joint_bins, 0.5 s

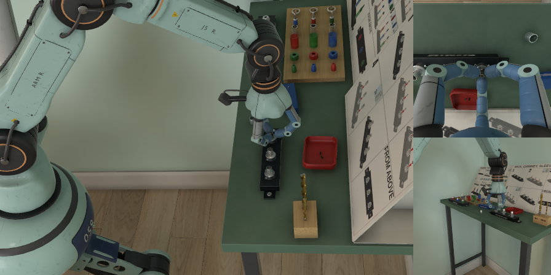R joints -13 24 96 -3 50 -42, 482 118 29, 0 0 -100, 53 84 0, 11, tips 0 -13 132, 12 7 132, -12 7 132. Torso joints 191. Camera 552 -797 958, -16 70 -70, 99 8 -15

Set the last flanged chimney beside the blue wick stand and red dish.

128 128 128 128 128 128 7 128 128 128 127 127 128 132 125 128 128
